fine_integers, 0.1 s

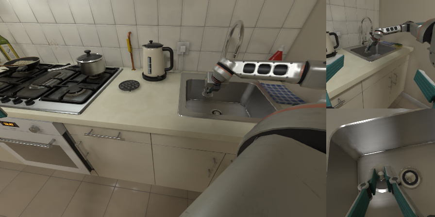R 525 -679 917, 46 -44 -77, -69 -72 0, 18. L 425 93 1143, -6 -100 -7, -98 7 -18, 144. Camera 141 -51 1332, 62 -46 -63, -60 -80 0
52504,-67906,91699,25480,-10168,9096,1848,42500,9322,114287,11153,-14202,12641,14400

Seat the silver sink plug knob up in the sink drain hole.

49808,-71354,86813,25195,-10773,8881,125,42507,9289,114279,11155,-14204,12637,14400
